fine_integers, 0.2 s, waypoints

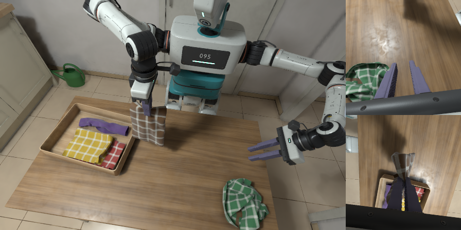R 455 -189 298, -1 0 -100, 100 -3 -1, 6. L 491 237 160, -2 -57 -82, -100 4 0, 30. Base. Camera 829 -77 800, -59 -3 -80, -14 99 6
45520,-18857,29768,-22519,-21861,132,618,49124,23712,16029,18331,-19063,5769,2993,0,0,0

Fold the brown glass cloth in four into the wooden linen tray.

45956,-20915,29972,-23908,-20455,81,317,49109,23719,16018,18331,-19063,5764,2993,-16,1,0
